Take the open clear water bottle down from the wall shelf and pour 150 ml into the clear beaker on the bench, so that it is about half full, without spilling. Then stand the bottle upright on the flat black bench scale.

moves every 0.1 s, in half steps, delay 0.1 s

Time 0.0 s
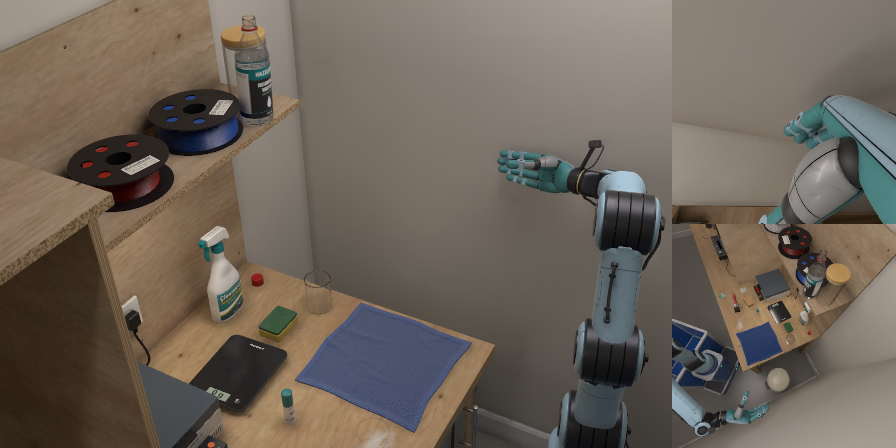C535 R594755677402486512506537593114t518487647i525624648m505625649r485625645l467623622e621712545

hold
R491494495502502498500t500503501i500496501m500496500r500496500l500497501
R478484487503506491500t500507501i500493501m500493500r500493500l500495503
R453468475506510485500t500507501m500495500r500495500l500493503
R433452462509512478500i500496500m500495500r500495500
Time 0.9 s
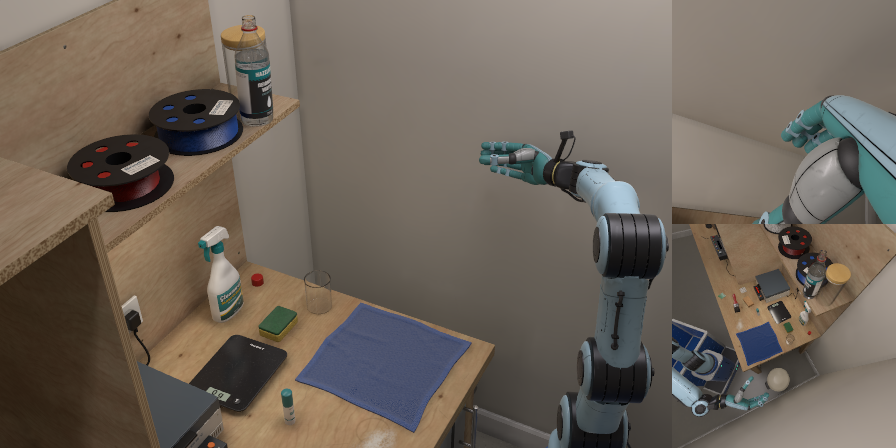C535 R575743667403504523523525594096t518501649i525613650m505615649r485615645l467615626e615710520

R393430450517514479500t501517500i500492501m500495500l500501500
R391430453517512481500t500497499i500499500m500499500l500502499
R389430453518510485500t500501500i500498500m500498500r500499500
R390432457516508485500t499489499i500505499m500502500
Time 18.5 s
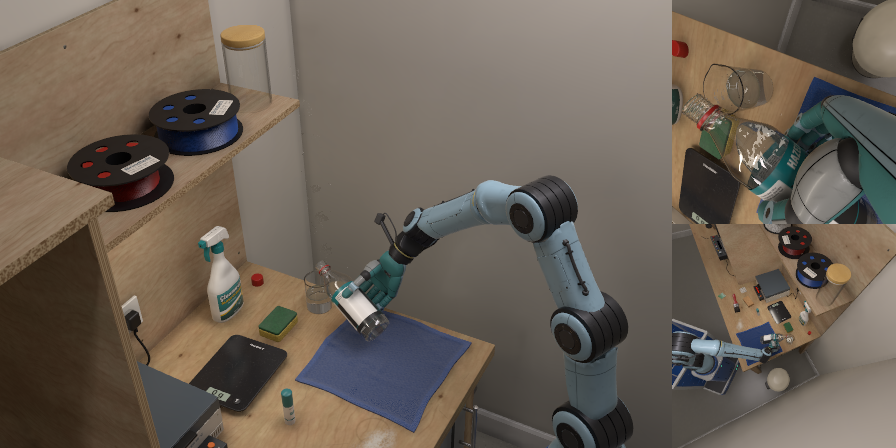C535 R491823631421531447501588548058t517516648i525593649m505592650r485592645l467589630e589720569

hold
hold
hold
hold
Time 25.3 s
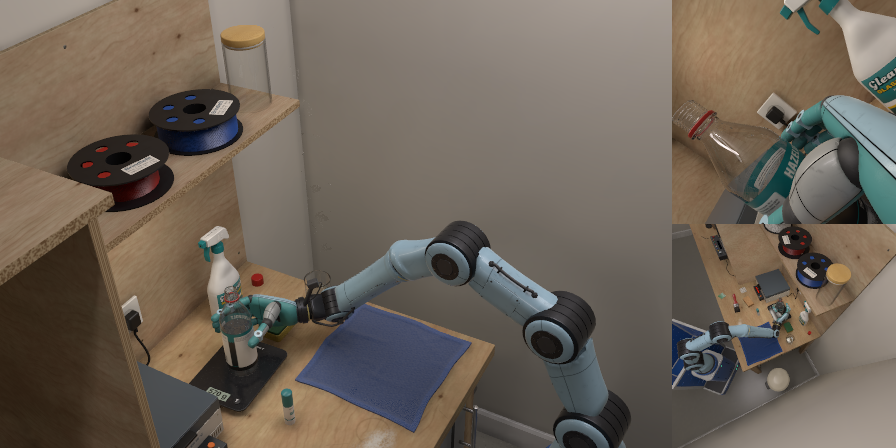C535 R423817601435504424424495565105t518492648i525615650m504614650r485615645l467613627e550750576

R510498511t500503500l500502499
R520494523
R540486546
R555478562
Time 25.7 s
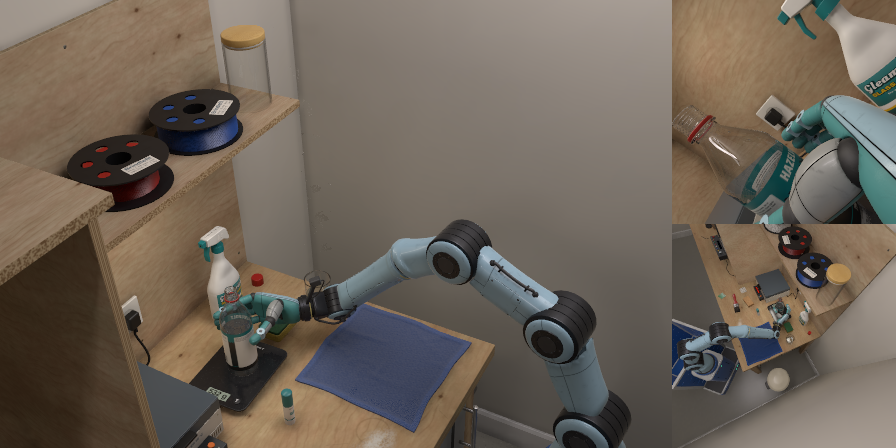C535 R425817603435504424424495565102t518496648i525615650m504615650r485616645l467615626e551749577

R562456573
R562432571
R552412560
R542408548
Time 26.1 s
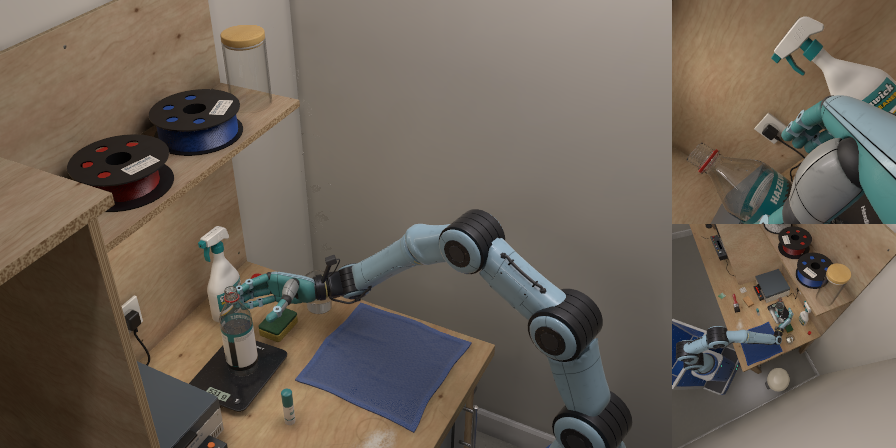C535 R436806616435504424424495565102t518496648i525615650m504615650r485616645l467615626e560744581

R530424534
R522444523
R512466514
hold
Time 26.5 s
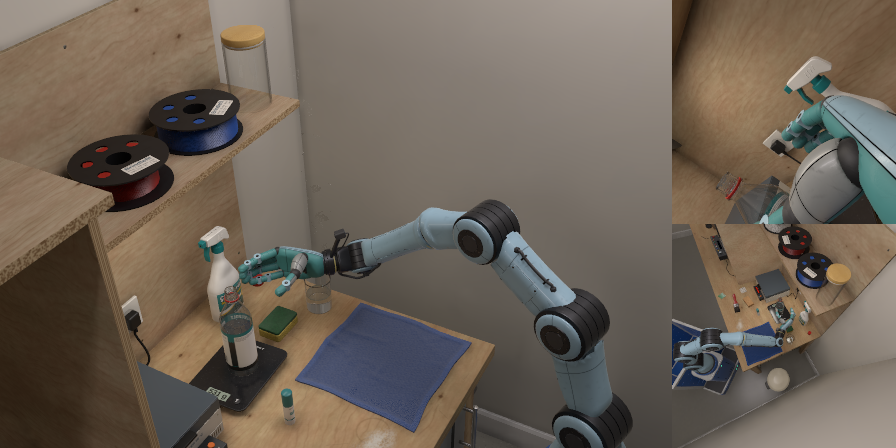C535 R441796621435504424424495565102t518496648i525615650m504615650r485616645l467615626e565740580

hold
hold
hold
hold
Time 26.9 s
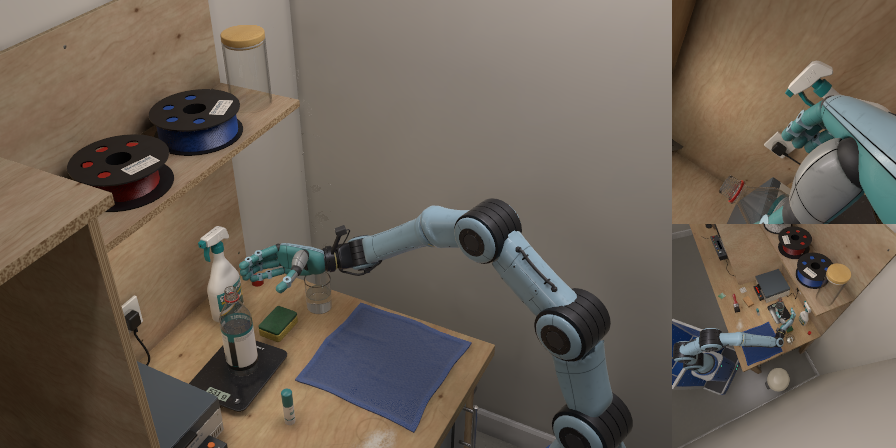C535 R441795622435504424424496565102t518496648i525615650m504615650r485616645l467615626e565739580

hold
hold
hold
hold
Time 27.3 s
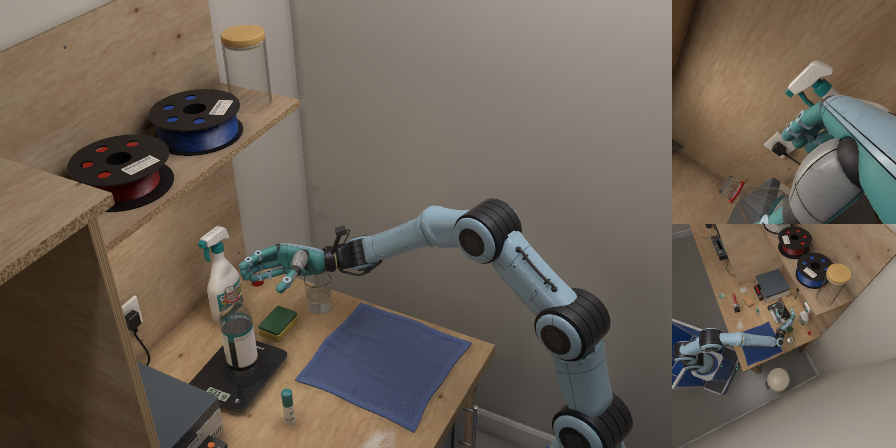C535 R441795622435504424424495565102t518496648i525615650m504615650r485616645l467615626e565739580

hold
hold
hold
hold
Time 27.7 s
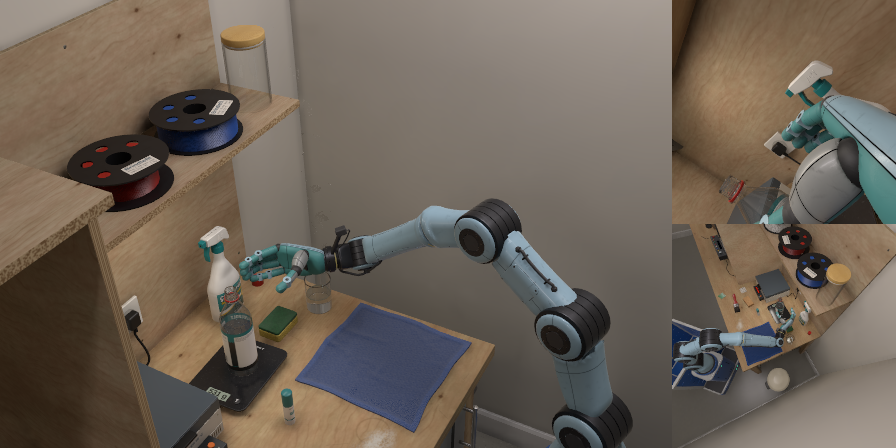C535 R441795622435504424424495565102t518496648i525615650m504615650r485616645l467615626e565739580

hold
hold
hold
hold
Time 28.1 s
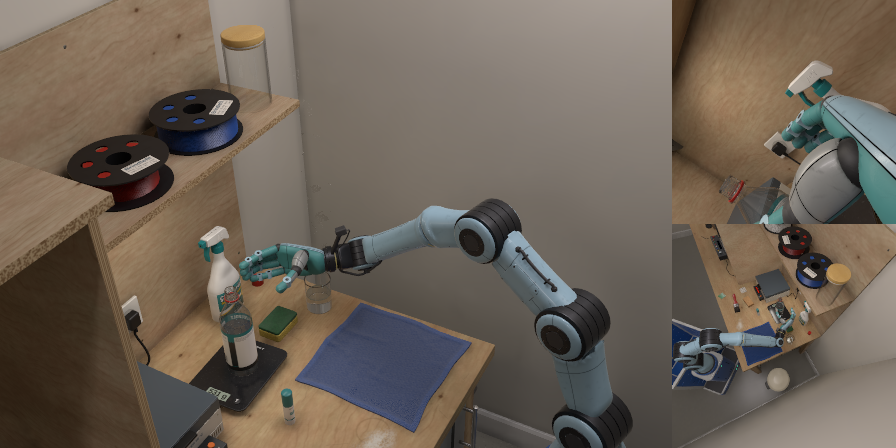C535 R441795622435504424424495565102t518496648i525615650m504615650r485616645l467615626e565739580

done
